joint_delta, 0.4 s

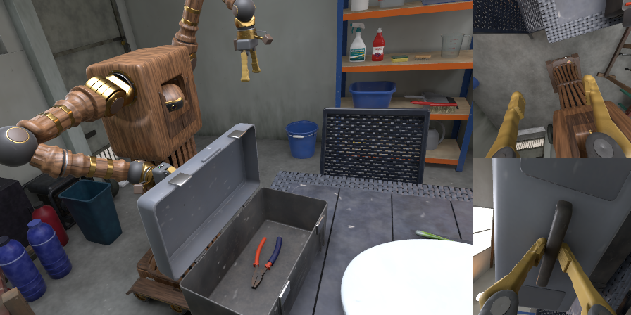R joints 147 87 -14 137 131 -71 -146, 418 -400 232, 99 -16 -2, -2 1 -100, 19. L joints 160 5 32 102 -17 -63 37, 407 91 393, 0 1 -100, 0 -100 -1, 100. Torso joints 372. Camera 818 -948 658, -39 79 -47, 92 38 -13

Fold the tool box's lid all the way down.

R596257493505809622581481 L500500500499500498500500
